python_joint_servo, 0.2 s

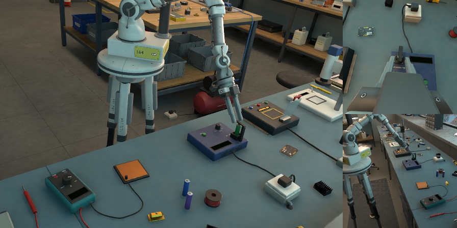R joints -84 61 -29 99 -35 -12 68, 355 540 126, 43 43 -80, 71 -71 0, 29. Torso joints 403. Camera 1533 359 783, -86 -7 -50, -14 98 11
arm.servo_j([-1.464, 1.059, -0.510, 1.725, -0.610, -0.211, 1.183])
arm.gripper.move(0.029)
torso.move(0.403)

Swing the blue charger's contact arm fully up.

arm.servo_j([-1.484, 1.086, -0.539, 1.720, -0.579, -0.238, 1.181])
arm.gripper.move(0.026)
